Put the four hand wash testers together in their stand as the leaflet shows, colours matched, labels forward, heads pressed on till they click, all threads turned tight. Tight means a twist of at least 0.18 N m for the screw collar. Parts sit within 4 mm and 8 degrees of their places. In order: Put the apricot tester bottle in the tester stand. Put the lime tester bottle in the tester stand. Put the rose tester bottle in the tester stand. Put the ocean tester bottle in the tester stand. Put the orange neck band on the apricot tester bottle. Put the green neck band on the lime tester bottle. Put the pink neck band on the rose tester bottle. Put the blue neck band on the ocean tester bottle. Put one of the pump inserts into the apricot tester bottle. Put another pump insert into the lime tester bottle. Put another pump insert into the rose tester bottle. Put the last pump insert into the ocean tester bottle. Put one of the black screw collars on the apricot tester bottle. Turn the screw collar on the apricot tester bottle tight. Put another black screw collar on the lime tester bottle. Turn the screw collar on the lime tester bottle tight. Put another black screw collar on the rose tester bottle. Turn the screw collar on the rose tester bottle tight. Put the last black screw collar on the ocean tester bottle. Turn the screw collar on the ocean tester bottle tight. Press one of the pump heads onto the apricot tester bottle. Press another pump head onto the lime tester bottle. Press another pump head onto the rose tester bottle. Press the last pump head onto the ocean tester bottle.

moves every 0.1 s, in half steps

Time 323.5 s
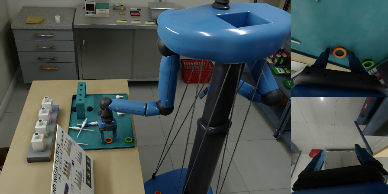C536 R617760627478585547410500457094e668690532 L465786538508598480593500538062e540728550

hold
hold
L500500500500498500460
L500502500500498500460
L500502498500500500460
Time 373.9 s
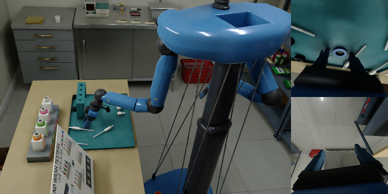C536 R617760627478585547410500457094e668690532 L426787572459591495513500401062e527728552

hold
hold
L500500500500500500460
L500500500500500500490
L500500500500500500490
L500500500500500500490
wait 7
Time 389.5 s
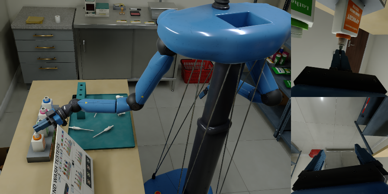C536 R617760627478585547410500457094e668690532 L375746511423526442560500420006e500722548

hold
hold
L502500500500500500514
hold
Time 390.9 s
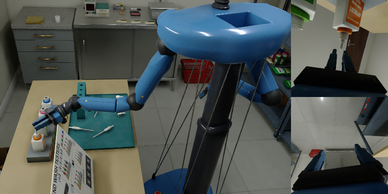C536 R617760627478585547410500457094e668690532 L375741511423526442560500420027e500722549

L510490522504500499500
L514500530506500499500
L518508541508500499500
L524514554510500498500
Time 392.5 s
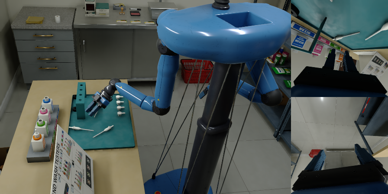C536 R617760627478585547410500457094e668690532 L435764569438565456565511425028e535728550

L618524531507498480500
L620522520505498481500
L614518509501498484500
L602516499499498484500
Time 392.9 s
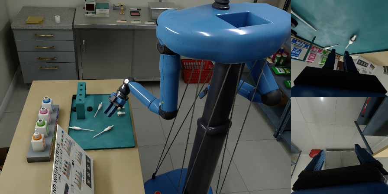C536 R617760627478585547410500457094e668690532 L460768573447573457567504425028e544727540

L578518492499498486500
L553522488498498490500
L525524491
L503524493
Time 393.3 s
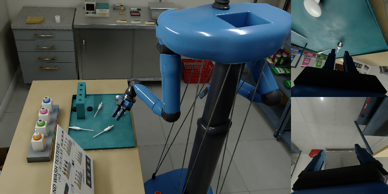C536 R617759627478585547410500457094e668690532 L470773571451575456567500426028e547726534

L497516496
L498506498
hold
hold
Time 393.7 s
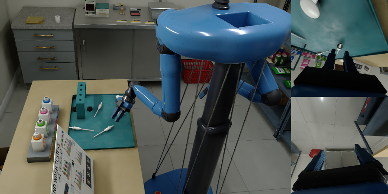C536 R617760627478585547410500457094e668690532 L470774571452575456567500426028e547726534

L497512496
L493526493502500500500
L490532492
L490534492
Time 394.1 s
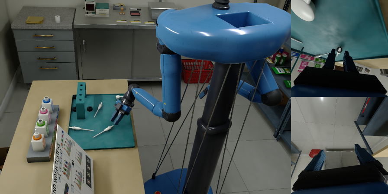C536 R617760627478585547410500457094e668690532 L468779569452576456568500426028e548726534

L492530491
L495522493
L495514495
L496508499
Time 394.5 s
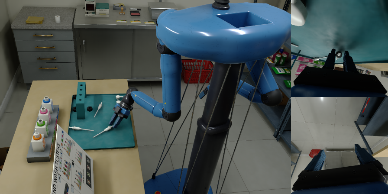C536 R617760627478585547410500457094e668690532 L467785568452576456568500426028e548726535

L498504500
hold
hold
L502500500500500498472
hold
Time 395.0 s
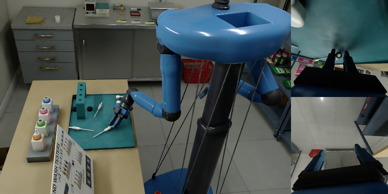C536 R617760627478585547410500457094e668690532 L467785568452576456567500426028e548726535

hold
hold
hold
hold
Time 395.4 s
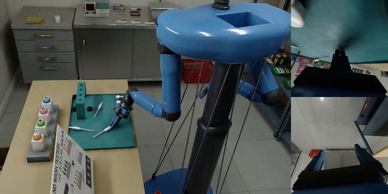C536 R617760627478585547410500457094e668690532 L467785568452576456567500426006e548726535

hold
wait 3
L498466500
L493430503504496501500
L479422516516480499500
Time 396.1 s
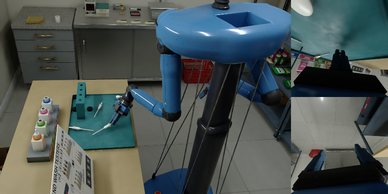C536 R617759627478585547410500457094e668690532 L466777568453577457568501427006e548726535

L461424532528464495500
L445424541537454493500
L430426541544452494500
L418428540544456496500
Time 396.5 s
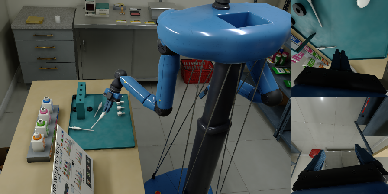C536 R617760627478585547410500457094e668690532 L455761576469589467588514454006e535728549

L409428535544462496500
L403430526542470498500
L397432517539476503500
L396434507537478503500
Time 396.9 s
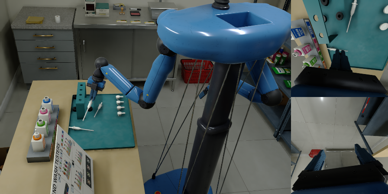C536 R617760627478585547410500457094e668690532 L433745583476597491596523484006e512725560

L396434497537478501500
L397436483537480501500
L399440470537480501500
L402444457536478499500
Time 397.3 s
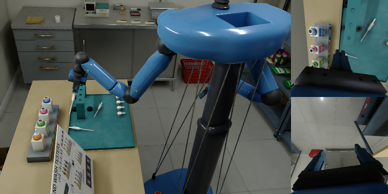C536 R617760627478585547410500457094e668690532 L410731579475596515597524507006e491717558

L408448444538476497500
L412452431538474497500
L416456422538474499500
L423460415539470501500
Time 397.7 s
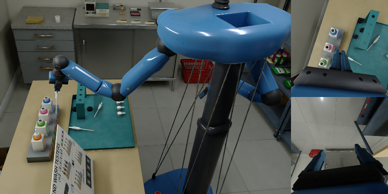C536 R617760627478585547410500457094e668690532 L392721567474590535594517528006e475707547

L430464409539468501500
L441468411535470502500
L452472417531472502500
L465488431525476503500
